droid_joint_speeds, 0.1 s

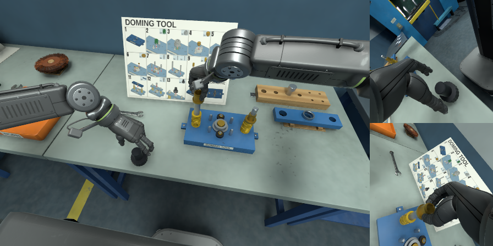R joints 99 25 -97 106 68 -58 52, 508 36 182, 0 0 -100, 79 61 0, 21, tips 13 21 104, 20 54 106, 5 55 105, -8 36 47, -18 35 43. L joints 75 75 -91 124 109 -57 -59, 355 203 79, 0 0 -100, 13 99 0, 78, tips 12 6 105, 20 -84 106, 6 -84 106, -8 -34 55, -18 -33 50. Torso joints 716. Base. Head 9 53. Camera 127 13 547, 59 10 -80, 16 -99 0

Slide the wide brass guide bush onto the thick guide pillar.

[-0.04, -0.01, -0.02, 0.00, -0.05, 0.02, 0.02, 0.92, 0.000, 0.000, 0.000, 0.000, 0.000, 0.000, 0.000, 0.000, 0.000, 0.000, 0.000, 0.000, 0.000, 0.000, 0.000, 0.00, 0.00, 0.00, 0.00, 0.00, 0.00, 0.00, 0.03, 0.000, 0.000, 0.000, 0.000, 0.000, 0.000, 0.000, 0.000, 0.000, 0.000, 0.000, 0.000, 0.000, 0.000, 0.000, 0.000, 0.000, 0.000, 0.00, 0.00, 0.00]
